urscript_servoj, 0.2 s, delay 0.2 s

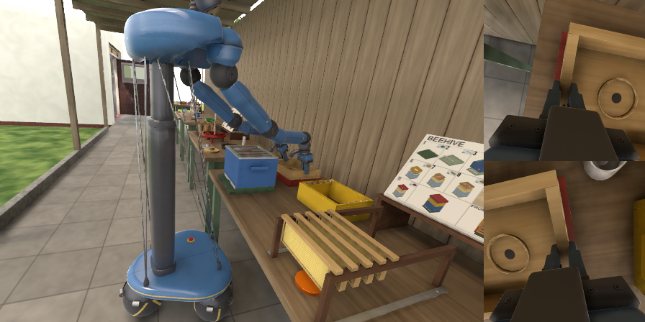R joints -8 46 39 -4 -72 18, 726 -136 789, 24 -4 -97, -16 -99 0, 18. L joints -9 44 40 0 -57 -1, 767 111 792, 46 -7 -88, -16 -99 0, 18. Torso joints 629. Base. Camera -324 -1079 1227, 50 82 -29, 86 -49 9
servoj([-0.1479, 0.8037, 0.6876, -0.0757, -1.2617, 0.3188]) # right
rq_move(207) # right
servoj([-0.1502, 0.7683, 0.7054, 0.0033, -0.9879, -0.0100]) # left
rq_move(207) # left
set_torso([0.629])
set_base([0.000, 0.000, 0.0000])

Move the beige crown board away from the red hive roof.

servoj([-0.1478, 0.7773, 0.7897, -0.0744, -1.3353, 0.3129]) # right
rq_move(255) # right
servoj([-0.1514, 0.7448, 0.8015, 0.0020, -1.0590, -0.0085]) # left
rq_move(255) # left
set_base([0.000, 0.000, -0.0002])
